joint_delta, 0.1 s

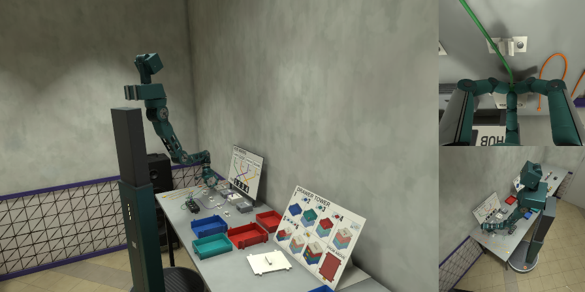R joints -12 20 66 -25 -110 -25, 477 19 31, 23 -10 -97, 77 63 12, 7, tips 0 -13 136, 11 6 135, -8 5 134. Torso joints 793. Base. Camera -837 -1586 825, 64 73 -23, 74 -67 -6

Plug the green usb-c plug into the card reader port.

R508517455502521473493t500506496i490496494m506496495 B500500500
